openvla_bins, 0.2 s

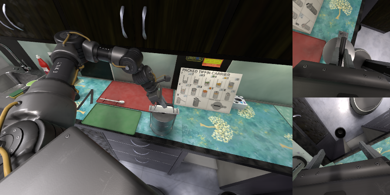R 605 318 157, 0 72 69, -84 -38 39, 110. L 100 38 579, 55 65 52, -14 69 -71, 15. Base. Head 33 44. Camera 664, 0 -72 -69

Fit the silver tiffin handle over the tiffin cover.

128 128 128 128 128 128 255 128 128 128 127 127 127 17 128 128 128 128 128
